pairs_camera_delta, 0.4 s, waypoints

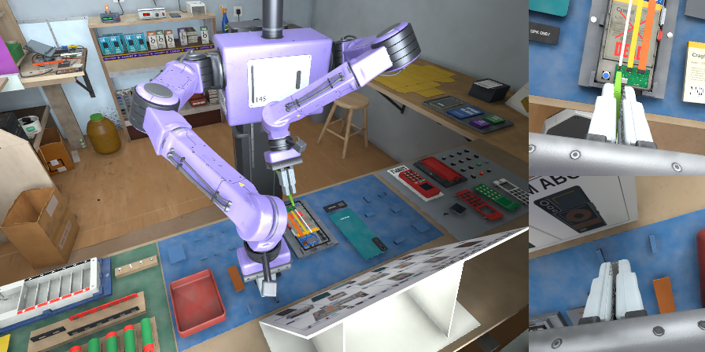R 4 239 623, 5 80 60, -95 22 -21, 7. L 72 40 847, 19 96 22, -91 25 -32, 10. Base. Camera 618, 0 -78 -62

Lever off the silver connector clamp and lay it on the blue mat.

R: position x=-7 y=+27 z=+8 rotation rx=-0.3 ry=-4.5 rz=-3.9 grip=-1 | L: position x=+0 y=+0 z=+0 grip=-10 | base forward=+0 left=+0 turn_left=+0.0
